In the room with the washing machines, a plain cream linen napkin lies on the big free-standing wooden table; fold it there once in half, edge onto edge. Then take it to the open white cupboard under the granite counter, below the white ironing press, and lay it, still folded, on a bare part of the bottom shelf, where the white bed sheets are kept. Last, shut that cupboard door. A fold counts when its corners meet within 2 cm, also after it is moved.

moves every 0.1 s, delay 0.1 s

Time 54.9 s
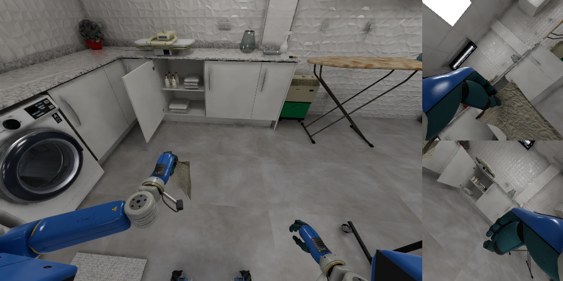C541 R579662299497591542493458591011t515534624i521560626m504560625e612591191 L465612348507569573493573432000t515460625i520446626m503447627e380594270 E500541

B542508499
B546509498
B550509498
B554510498
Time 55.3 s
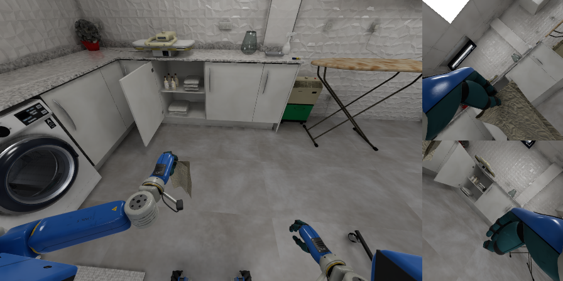C541 R579662299497591542493458591011t515534624i521560626m504560625e612591192 L465612348507568573493573432000t515460625i520446626m503447627e379594271 E500541

B557511498
B560512498
B562512498
B567513498
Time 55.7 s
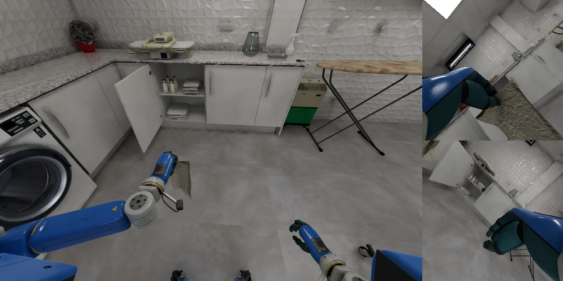C541 R579662299497591542493458591011t515534624i521560626m504560625e612591189 L465612348507569572493573432000t515460625i520446626m503447627e380593268 E500541

B569513497
B570514497
B573514497
B574515498
